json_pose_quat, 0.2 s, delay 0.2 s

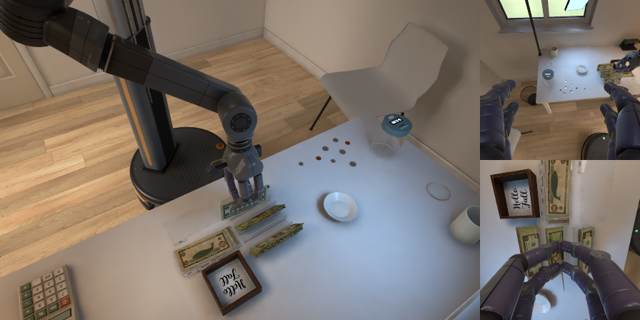R 515 -567 133, 12 -13 -98, -69 70 -18, 0, tips 22 -8 177, 22 8 178, -22 9 179, -22 -8 177. L 659 72 521, 48 -58 -66, -78 -63 -1, 151, tips 22 88 176, 22 -88 176, -22 -88 176, -22 88 176. Camera 619 -1035 836, -16 64 -75, 97 25 1
{"right": {"position": [0.515, -0.567, 0.133], "rotation": [0.032, -0.380, 0.921, -0.085], "gripper": 0.000, "thumb": [0.022, -0.008, 0.177], "index": [0.022, 0.008, 0.178], "middle": [-0.022, 0.009, 0.179], "ring": [-0.022, -0.008, 0.177]}, "left": {"position": [0.659, 0.072, 0.521], "rotation": [0.172, 0.821, -0.396, 0.374], "gripper": 0.151, "thumb": [0.022, 0.088, 0.176], "index": [0.022, -0.088, 0.176], "middle": [-0.022, -0.088, 0.176], "ring": [-0.022, 0.088, 0.176]}}

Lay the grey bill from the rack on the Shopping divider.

{"right": {"position": [0.484, -0.616, 0.129], "rotation": [0.095, -0.370, 0.896, -0.228], "thumb": [0.022, 0.000, 0.174], "index": [0.022, -0.003, 0.173], "middle": [-0.022, -0.004, 0.172], "ring": [-0.022, 0.003, 0.172]}, "left": {"position": [0.660, 0.071, 0.520]}}
